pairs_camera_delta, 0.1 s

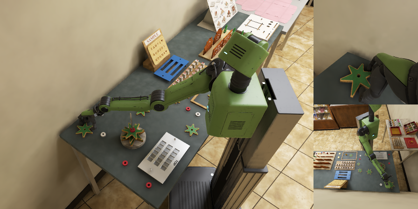R -401 127 1410, -20 85 49, -85 -40 34, 38, tips 15 11 113, 15 83 114, 6 44 74, -10 40 66. Base. Camera 1159, 1 -65 -76

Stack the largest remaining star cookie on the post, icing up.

position x=+0 y=+5 z=+4 rotation rx=+0.0 ry=-0.3 rz=-0.4 grip=-8 thumb thumb_x=+1 thumb_y=+8 thumb_z=-7 index index_x=+1 index_y=-8 index_z=-7 middle middle_x=+0 middle_y=+0 middle_z=+0 ring ring_x=+0 ring_y=+0 ring_z=+0 | base forward=+0 left=+0 turn_left=+0.0
